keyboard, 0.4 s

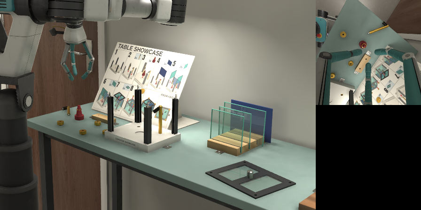R -300 459 1936, -2 97 25, 62 -18 76, 35, tips 0 -24 199, 21 12 199, -21 12 200. Base. Camera 637, 0 28 96, 100 -1 0

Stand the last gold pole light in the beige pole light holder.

> a1 x1 B 9 34 2.0
